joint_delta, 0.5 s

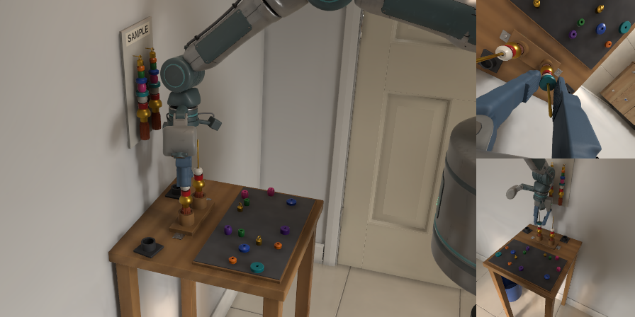R joints -15 69 63 10 51 -25, 695 209 933, -7 12 -99, -54 83 14, 27. Torso joints 364. Base. Camera -44 1178 1609, 47 -76 -45, -85 -53 1

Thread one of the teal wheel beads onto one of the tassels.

R500501498499501501515 B500500500
